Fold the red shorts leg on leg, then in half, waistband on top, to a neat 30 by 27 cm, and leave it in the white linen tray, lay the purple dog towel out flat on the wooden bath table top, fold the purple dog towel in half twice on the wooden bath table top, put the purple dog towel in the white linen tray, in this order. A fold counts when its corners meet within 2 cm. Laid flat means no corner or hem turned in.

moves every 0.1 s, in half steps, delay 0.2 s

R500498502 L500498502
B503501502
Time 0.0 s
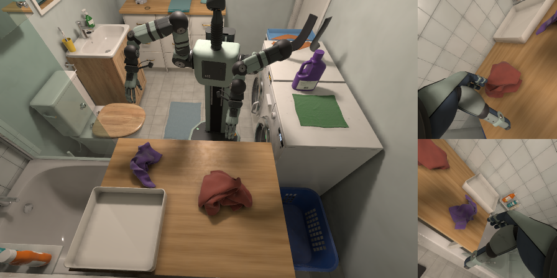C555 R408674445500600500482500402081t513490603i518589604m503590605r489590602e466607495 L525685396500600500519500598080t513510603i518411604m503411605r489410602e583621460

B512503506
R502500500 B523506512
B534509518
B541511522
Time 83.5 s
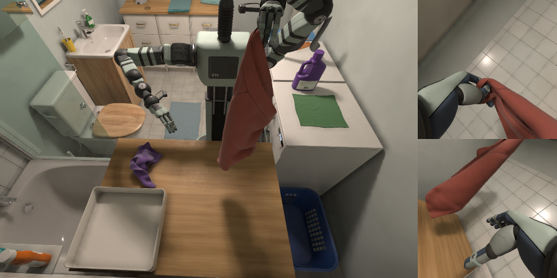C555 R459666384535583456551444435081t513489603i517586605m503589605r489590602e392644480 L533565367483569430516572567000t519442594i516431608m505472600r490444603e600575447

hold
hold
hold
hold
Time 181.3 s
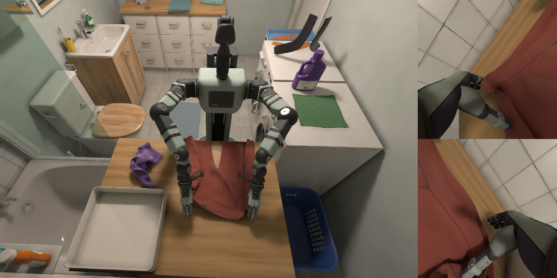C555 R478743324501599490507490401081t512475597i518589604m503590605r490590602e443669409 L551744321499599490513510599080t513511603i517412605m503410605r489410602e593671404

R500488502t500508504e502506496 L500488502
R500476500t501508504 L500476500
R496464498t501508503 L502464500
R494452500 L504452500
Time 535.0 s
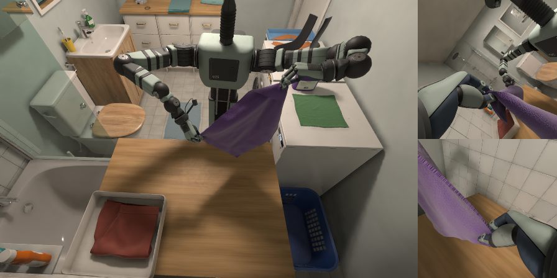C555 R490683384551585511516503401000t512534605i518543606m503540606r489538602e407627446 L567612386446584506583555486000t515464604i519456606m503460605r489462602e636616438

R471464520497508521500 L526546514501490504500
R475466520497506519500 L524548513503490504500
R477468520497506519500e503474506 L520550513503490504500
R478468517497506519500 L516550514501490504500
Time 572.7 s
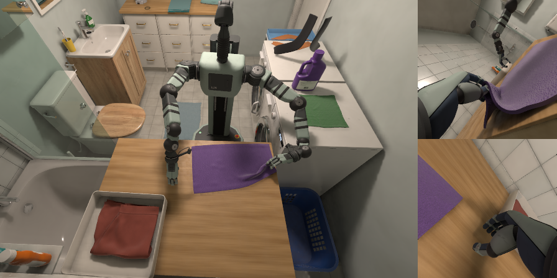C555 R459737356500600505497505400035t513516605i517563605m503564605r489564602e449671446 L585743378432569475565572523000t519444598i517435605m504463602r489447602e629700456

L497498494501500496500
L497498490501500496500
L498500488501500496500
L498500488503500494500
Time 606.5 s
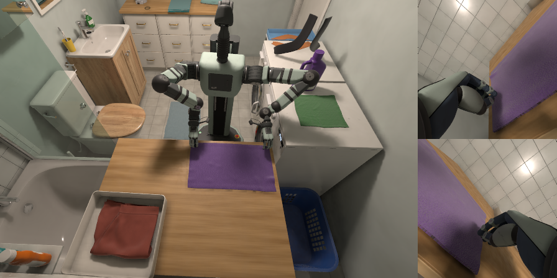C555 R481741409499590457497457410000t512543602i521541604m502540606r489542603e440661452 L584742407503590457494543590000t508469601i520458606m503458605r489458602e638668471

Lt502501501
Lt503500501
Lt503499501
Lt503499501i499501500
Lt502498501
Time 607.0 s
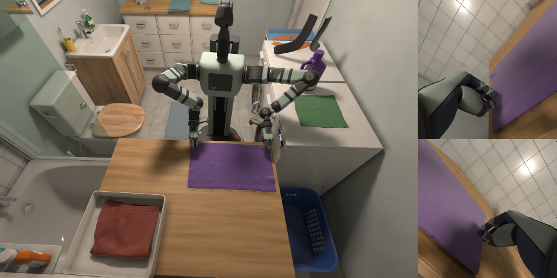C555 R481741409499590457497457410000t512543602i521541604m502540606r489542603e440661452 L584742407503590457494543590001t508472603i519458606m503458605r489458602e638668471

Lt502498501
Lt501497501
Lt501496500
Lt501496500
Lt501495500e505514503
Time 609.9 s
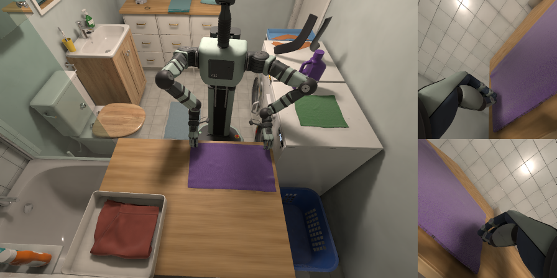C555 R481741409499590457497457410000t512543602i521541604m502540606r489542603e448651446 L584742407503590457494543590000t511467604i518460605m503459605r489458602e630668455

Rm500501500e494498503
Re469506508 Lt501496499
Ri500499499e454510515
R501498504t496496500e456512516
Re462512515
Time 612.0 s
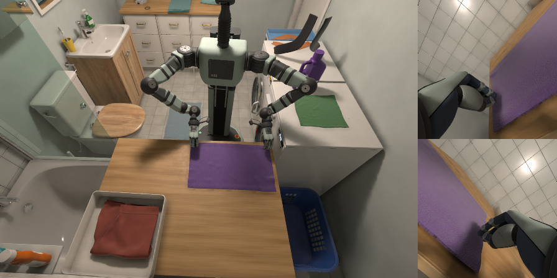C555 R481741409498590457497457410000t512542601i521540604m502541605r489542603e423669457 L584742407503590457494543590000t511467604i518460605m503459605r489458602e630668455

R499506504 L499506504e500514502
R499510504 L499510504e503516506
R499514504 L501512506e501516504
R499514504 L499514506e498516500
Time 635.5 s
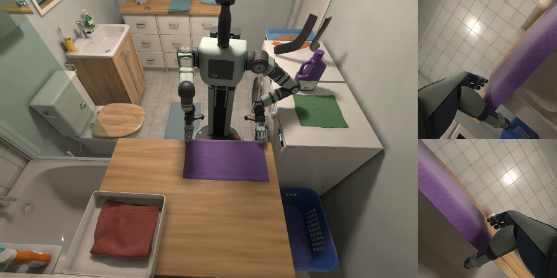C555 R473751428498579439497439421081t513489603i517588605m503589606r489589603e473665442 L578752427498579439503561579080t513510603i518412605m503411606r489410603e634705498

R501500522e488508500 L499500522e499500520
R500500526e492512499 L498500527e499502520
R498502529e498514500 L500500528e501500520
R500500526e500514502 L500500526e501500522
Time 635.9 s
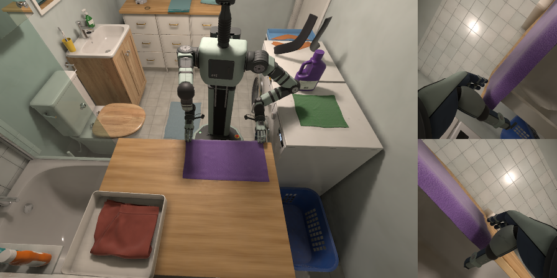C555 R473751431498579439497439421081t513489603i517588605m503589606r489589603e472667442 L578752430498579439503561579080t513510603i518412605m503411606r489410603e634705501

R501500522 L499500522e501500520
R501500518 L499500518e500500516
R500500512 Le499500508
hold
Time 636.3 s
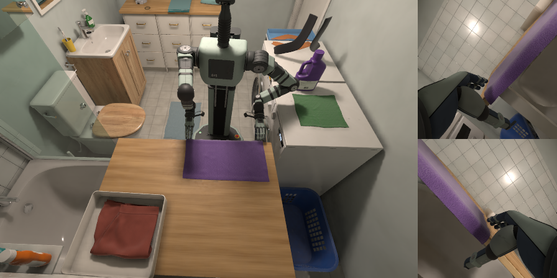C555 R473751436498579439497439421081t513489603i517588605m503589606r489589603e472669442 L578752435498579439503561579080t513510603i518412605m503411606r489410603e634705505

hold
hold
hold
hold
hold
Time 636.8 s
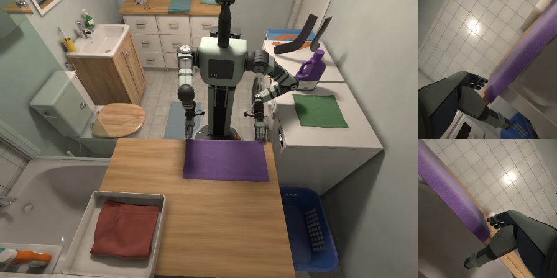C555 R473751437498579439497439421081t513489603i517588605m503589606r489589603e472670443 L578752436498579439503561579080t513510603i518412605m503411606r489410603e634705506

Lt500482501i501490495m500485496r499486494
Lt500469502i502492497m500481494r498482492
Lt500461501i502492496m500482493r498482491
Lt502462494i501492496m500487494r498489492
Lt504465490i501492495m500491496
Lt504476491m500494497
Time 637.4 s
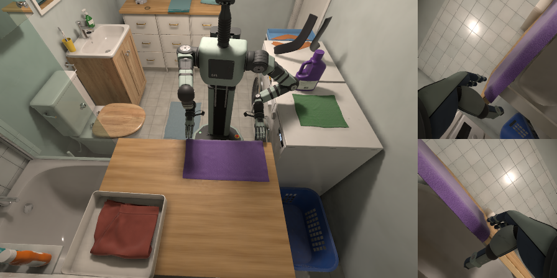C555 R473751437498579439497439421081t513489603i517588605m503589606r489589603e472670443 L578752436498579439503561579067t512478606i519406602m503392600r487392594e634705506

Li501492495m500496498
Lr500499500
Li500493495
Li500493495
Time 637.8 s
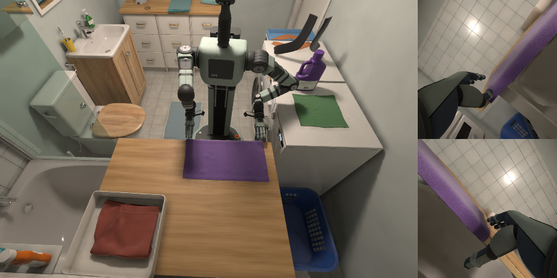C555 R473751437498579439497439421081t513489603i517588605m503589606r489589603e472670443 L578752436498579439503561579045t516449596i520399599m503383596r487388590e634705506

Li500493495
Lt501500500i501493495
Lt502500500i501495496
Rt500512502i501509496m500510498r499509497
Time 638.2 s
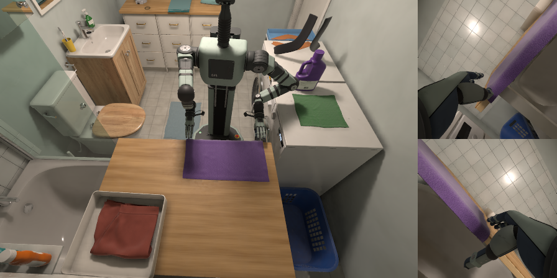C555 R473751437498579439497439421081t513489603i517588605m503589606r489589603e472670443 L578752436498579439503561579048t517449596i520392594m503382595r487387591e634705506

Rt500526502i502509497m500519494r498518492 Lt502501500
Rt500538501i502508496m500519493r498518491 Lt502501500
Rt501540496i502508495m500515493r498514491
Rt503536492i502512493m500510496 Lt502501501
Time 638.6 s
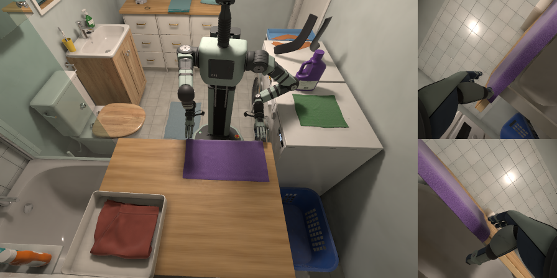C555 R473751437498579439497439421081t512505605i518595602m503602602r488602598e472670443 L578752436498579439503561579050t519449596i521390592m503382595r487387591e634705506

Rt504527491i501514491m500507497 Lt502501501
Rt503516493i501510493m500504498 Lt502501501
Lt502501501
Lt502501501
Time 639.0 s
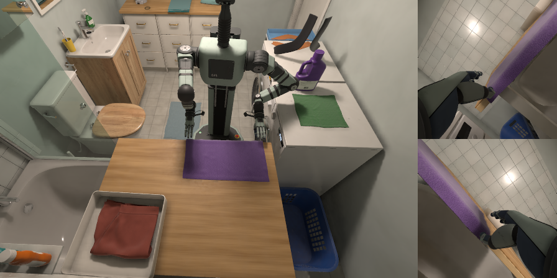C555 R473751437498579439497439421053t515546598i520608594m503616597r487612591e472670443 L578752436498579439503561579051t521450597i521390592m503382595r487387591e634705506

Lt502501500
Lt502501500
Rt501500500 Lt502500500
Lt502499499
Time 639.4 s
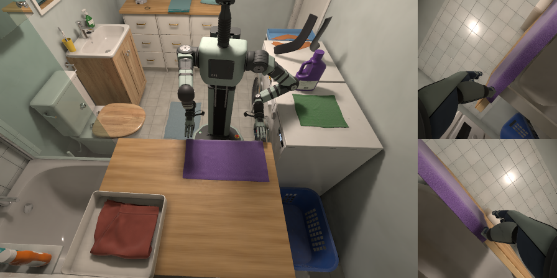C555 R473751437498579439497439421049t516551596i521609593m503617596r486612591e472670443 L578752436498579439503561579052t524451598i521390592m503382595r487387591e634705506

Rt502500500 Lt507494495i501494494m501494496r499495496
Rt502500500 Lt502507503
Lt503515506i501494494
Rt502500501 Lt503516507r500499499
Rt502499501 Lt502510504
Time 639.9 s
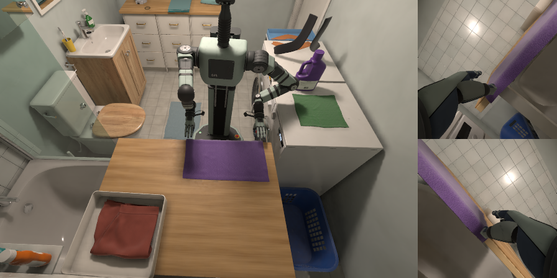C555 R473751437498579439497439421050t519551596i521609593m503617596r486612591e472670443 L578752436498579439503561579057t529452597i521387590m504377592r486383587e634705506

Rt502499501 Lt501505502
Rt502498501 Lt500503501
Rt502499501
hold
Rt502500500
Rt502499500
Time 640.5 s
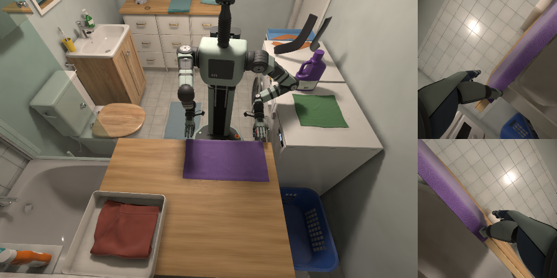C555 R473751437498579439497439421051t523549597i521610593m503617596r486612591e472670443 L578752436498579439503561579073t531467603i522385588m504377591r486383587e634705506

Rt502500500
Rt502500499
Rt506506495i501506494m500506495r499505496
Rt502493503
Rt502485507i501506494
Rt503485507i501505495m500502499
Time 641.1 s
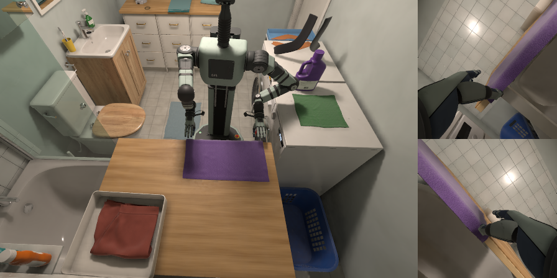C555 R473751437498579439497439421053t528551595i521612590m503621592r486616588e472670443 L578752436498579439503561579073t531467603i522385588m504377591r486383587e634705506

Rt501490504r500501499
Rt501494502
Rt501496501
Rt500498501
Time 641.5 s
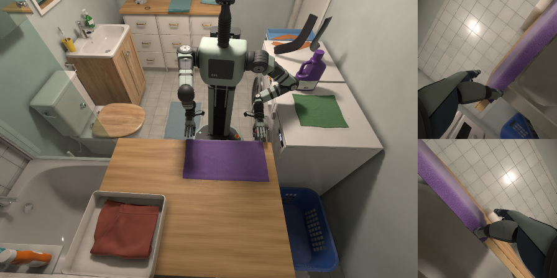C555 R473751437498579439497439421073t530533603i522616587m503623591r486617586e472670443 L578752436498579439503561579073t531467603i522385588m504377591r486383587e634705506

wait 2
R498502500 L498502502
R498506500 L498506502
R498510500t500499500i500501499 L500510500
R498514500 L500514498
R498516498 L498516498
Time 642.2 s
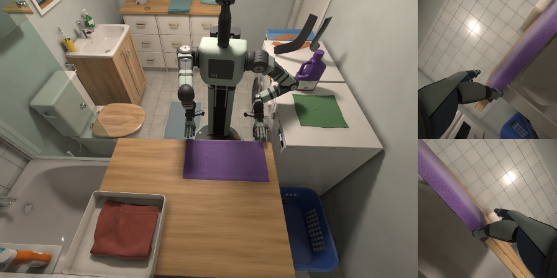C555 R473752437498579439497439421074t529533604i522616587m503623591r486617586e472671443 L578753436498579439503561579074t531467603i522385587m504377591r486383587e634705506

R497516496t500501500 L498516498
R497514496t500501500 L499516496
R499512494 L499514494
R499510494 L499510492
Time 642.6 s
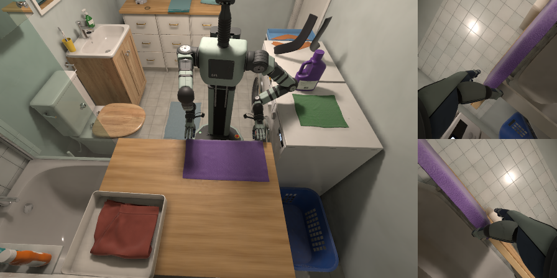C555 R473756436498579439497439421075t529532604i522616587m503623591r486617586e471674443 L578757435498579439503561579074t531467603i522384587m504377591r486383587e633707505

R499508494t500499500 L499508492
R497506492 L499504492
R499502492 L499500492i500499499
R499500490t500501500 L499500490
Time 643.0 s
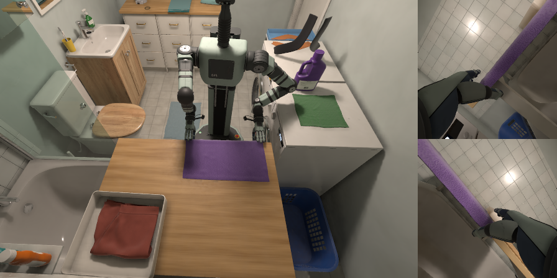C555 R473758434498579439497439421074t529533604i522616587m503623591r486617586e471675443 L578760433498579439503561579074t531467603i522384587m504377591r486383587e632708504

R498500488t500501500 L499498490
R498498488 L496498488
R498498486 L496498486
R496498486t500499500 L498498486
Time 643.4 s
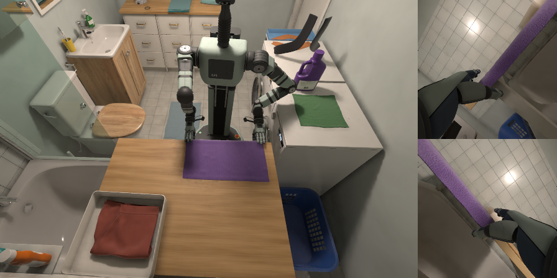C555 R473758431498579439497439421074t529533604i522616587m503623591r486617586e470673443 L578760430498579439503561579074t531467603i522384586m504377591r486383587e632708503

R496500488 L498498488
R499500490 L499498492
R499500494 L499498494
Rt500501500
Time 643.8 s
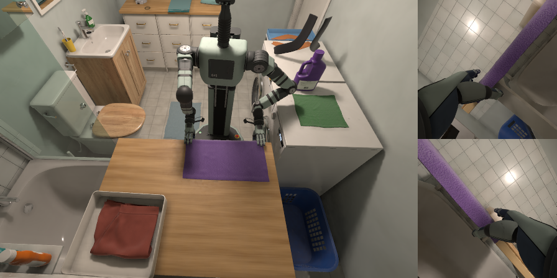C555 R473758428498579439497439421075t529532604i522616587m503623591r486617586e470672443 L578760427498579439503561579074t531467603i522384586m504377591r486383587e631709501

hold
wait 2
R498498502t500499500 L498498502
R498496502 L498496502
R498494502 L499492504e501500508
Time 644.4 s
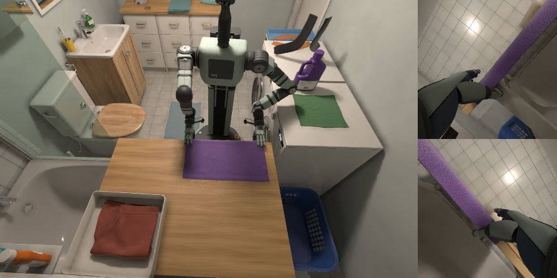C555 R473758427498579439497439421074t529533604i522616587m503623591r486617586e470672443 L578760426498579439503561579074t531467603i522384586m504377591r486383587e631709501

R500494502 L499490506
R500492502t500501500 L499490506
R498492502 L499490504
R498492502 L499490504
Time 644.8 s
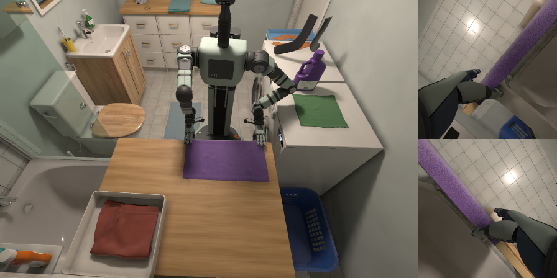C555 R473757427498579439497439421075t529532604i522616587m503623591r486617586e470671442 L578758427498579439503561579074t531467603i522384586m504377591r486383587e632708502

R499490504 L499490506
R499488506t500499500 L499490506
R499488508 L499488506
R499490506 L499488504
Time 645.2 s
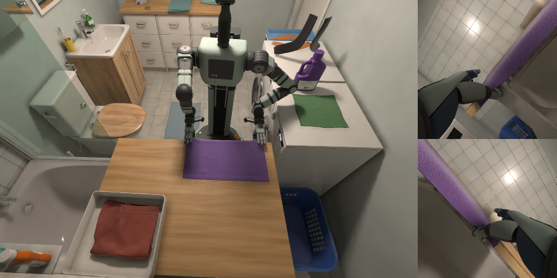C555 R473755428498579439497439421074t529533604i522616587m503623591r486617586e470669442 L578757428498579439503561579074t531467603i522384586m504377591r486383587e633707502

R499490506 L497490505
R499488506t500501500 L499488504
R499488504 L499488504
R499488504 L498488502
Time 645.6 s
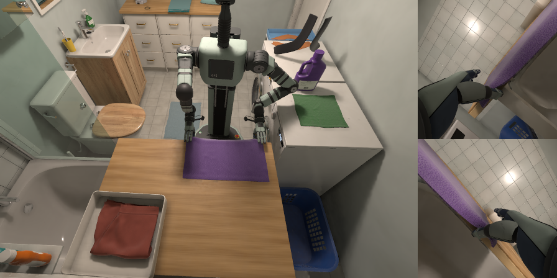C555 R473753429498579439497439421075t529532604i522616587m503623591r486617586e470667442 L578754428498579439503561579074t531467603i522384586m504377591r486383587e633706502

R499490504 L498488502
R498490502t500499500 L498488502
R498488500 L498488502
R498488502 L498488502
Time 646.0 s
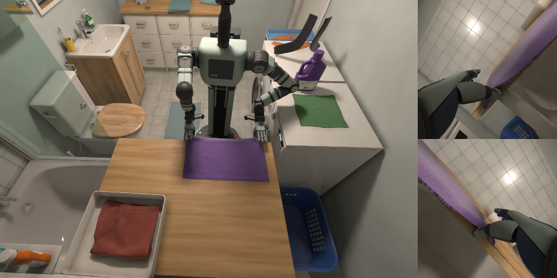C555 R473751429498579439497439421074t529533604i522616587m503623591r486617586e471665442 L578752428498579439503561579074t531467603i522384586m504377591r486383587e634705502

R498488502 L498488502
R500488500t500501500 L498488502
R500490500 L498488500
R498490500 L500488500
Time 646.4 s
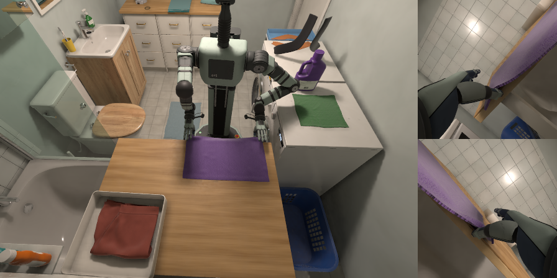C555 R473748429498579439497439421075t529532604i522616587m503623591r486617586e471662442 L578750428498579439503561579074t531467603i522384586m504377591r486383587e635704502

R498490500 L500490500
R498494500t500499500 L498492500
R498496500 L498494500
hold
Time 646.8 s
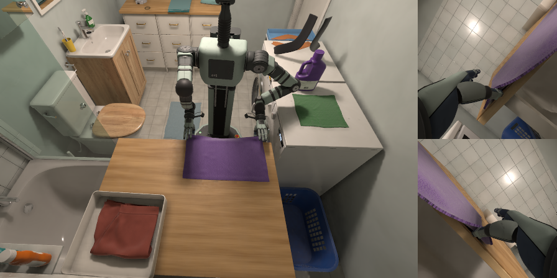C555 R473746429498579439497439421074t529533604i522616587m503623591r486617586e471661442 L578748428498579439503561579074t531467603i522384586m504377591r486383587e635704501

R498498502 L498498502
Rt500501500
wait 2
R502498498 L494496501
R503496495t500499500 L492494499
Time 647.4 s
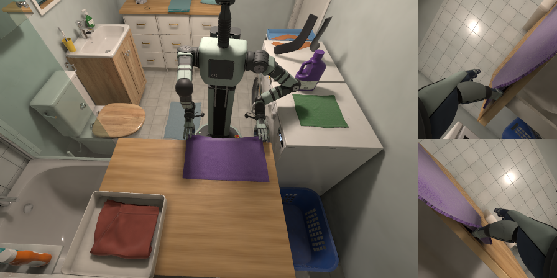C555 R473746429498579439497439421074t530533604i522616587m503623591r486617586e471660442 L578747428498579439503561579074t531467603i522384586m504377591r486383587e635704501

hold
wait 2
Rt500501500
Li498510509m500509507r502510508
Li497511510m499517512r503516512
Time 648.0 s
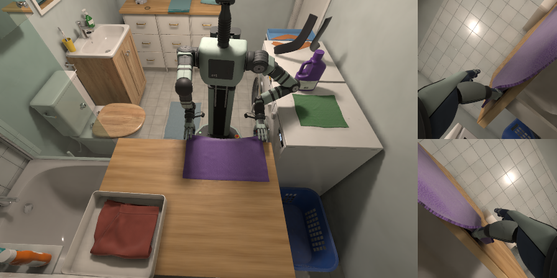C555 R473745428498579439497439421075t530532604i522616587m503623591r486617586e470659442 L577747428498579439503561579074t531467603i522384586m504377591r486383587e635704501

Li497516511m499518511r502517511
Rt500499500 Li499517509m499519509r500518509
Li501518508m499520507r498519507
Li502518506m499520505r498519506
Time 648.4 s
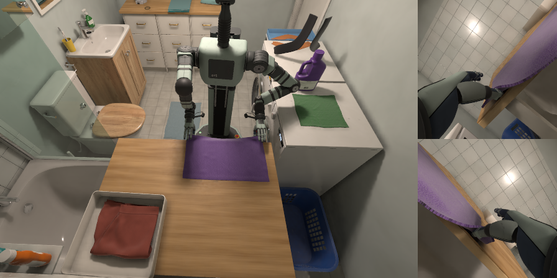C555 R473745428498579439497439421074t530533604i522616587m503623591r486617586e470659442 L577747428498579439503561579058t531467603i519398598m503394603r488399599e635704501

Lt499500501i501517505m499520504r500519504
Rt500501500 Lt496500501i500516503m500520501r501519502
Lt490500501i499515502m500520500r502519500
Lt485499500i499515501m501520498r502519498
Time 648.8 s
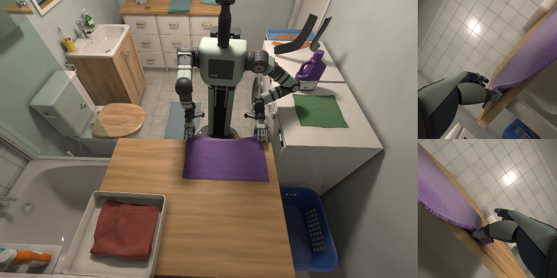C555 R473745428498579439497439421076t530532604i522616587m503623591r486617586e470659442 L577747428498579439503561579035t531467604i520420606m502418610r487423606e635704501

Lt486499500i499514501m501518497r502517497
Rt500499500 Li499513500m501517497r501512497
Li499514498m501512497
Rm500499501 Li499512498
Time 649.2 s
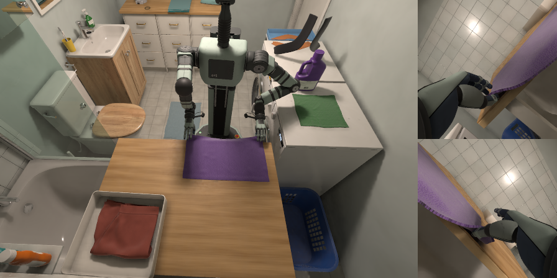C555 R473745428498579439497439421075t530533604i522616587m503623591r486617586e470659442 L577747428498579439503561579013t515466604i519438607m503443608r489446604e635704501

Ri498488510m500487509r502488509
Ri497489509m500483512r503484512
Rt500501500i497484511m500482511r502483511
Ri499483510m499481509r501482509
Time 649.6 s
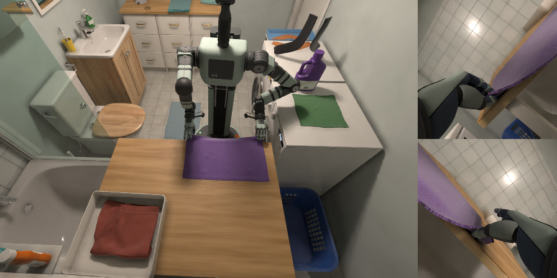C555 R473745428498579439497439421069t530532604i521611592m503616596r487612591e470659442 L577747428498579439503561579002t513466604i518451606m504452605r489449602e635704501

Ri501482508m498480507r498481507
Rt500499500i501481506m499480505r498481505
Rt495499500i500481504m500480503r499481503
Rt490501500i499481502m500480501r501481501
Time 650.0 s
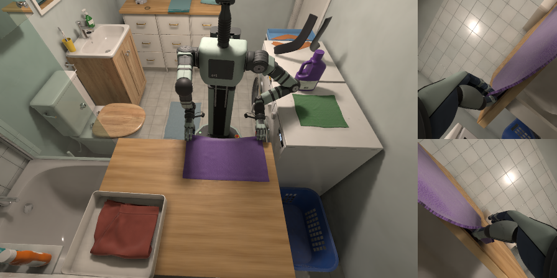C555 R473745428498579439497439421048t530533604i519591603m502596607r488592602e470659442 L577747428498579439503561579002t513466605i518451606m504452605r489450602e635704501

Rt485502499i499481500m501480499r502481500
Rt488502500i499483500m501480498r502481498
Ri499486499m501482497r502483497
Ri499487498m501484496
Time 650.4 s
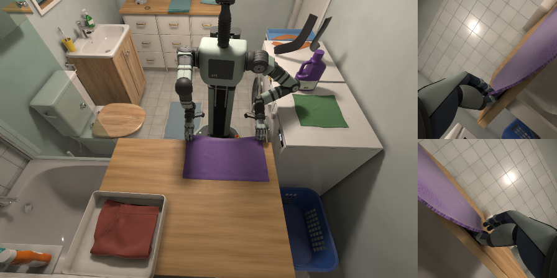C555 R473745428498579439497439421019t518534604i519564607m502567609r488565605e470659442 L577747428498579439503561579002t513466605i518451606m504452605r489450602e635704501

Ri499490498
Rt499498500i500496499m500496498r500499500 Li500502500r500501500
Rt499502500i500496500m500496500r500497500 Lt500497500i500505500m500504500r500505500
Rt500504500i500495500m500495500r500495500 Lt499495500i500507500m500505500r500506500
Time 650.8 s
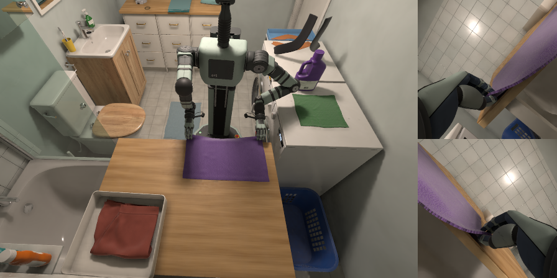C555 R473745428498579439497439421003t513534605i517550605m504549605r489551602e470659442 L577747428498579439503561579002t513466605i518451606m504452605r489450602e635704501

Ri500494500r500495500 Li500508499m500505500r500506500
Rt500506499i500493499m500494499r500495500 Li499509497m500506499r500506500
Rt500506499i500492498m500494499r500495500 Lt500497499i499505499m500507499r500506500
Rt500504499i500491498m500493499r500495500 Li499504499m500508499r500505499
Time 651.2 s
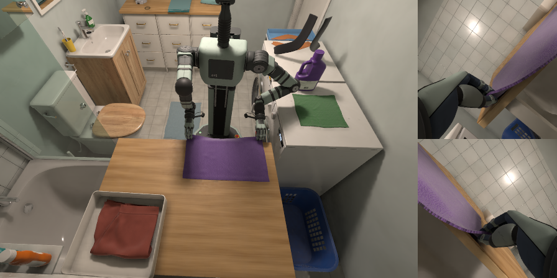C555 R473745428498579439497439421001t513533606i518547607m503546606r489546602e470659442 L577747428498579439503561579001t512467606i519453607m504454607r489456603e635704501

Ri499496499m500493499r500494500 Lt503475491i498515494m500507496
Rt502524491i498487495m501493496 Lt506459479i497524488m501511492
Rt505541479i497478489m501489492 Lt508450467i496530482m502514489
Rt507550467i497472483m502485490 Lm502514490
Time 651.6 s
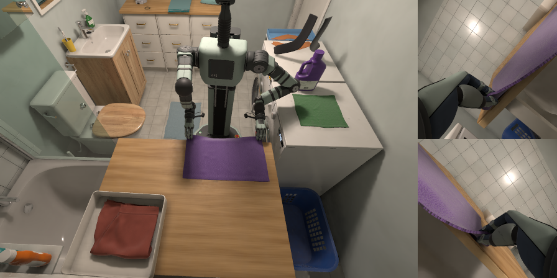C555 R473745428498579439497439421000t513531606i518544606m503542607r489540603e470659442 L577747428498579439503561579000t512468606i519456606m503458607r489461602e635704501

hold
Lt510455469m502515491
hold
Rm502485491
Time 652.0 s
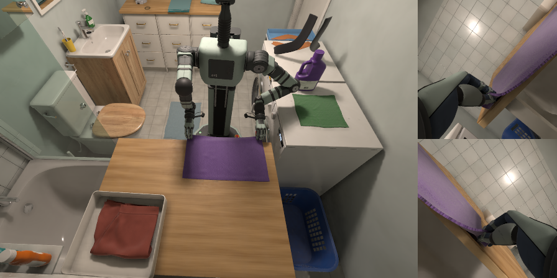C555 R473745428498579439497439421000t513535606i518545606m503543606r489539602e470659442 L577747428498579439503561579000t510464605i519457606m502456606r489461602e635704501

hold
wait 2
R498494500502500500500t507547468 L498492500
R498490498 L500486498502500500500
R497484494502500500500 L499480494
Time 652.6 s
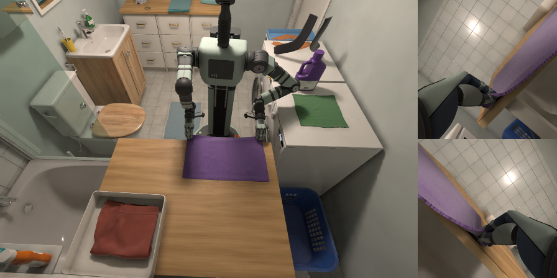C555 R473745428498579439497439421000t513535606i518545606m503543606r489539602e470659442 L577747428498579439503561579000t511464605i519457606m503456606r489461602e635704501

R497478490504500499500 L499476490504500499500
R496474488506500499500 L498472488506500499500
R496470486506500499500 L498468484506500499500i495529483
R498470484508500501500 L497468482508500501500e508484487
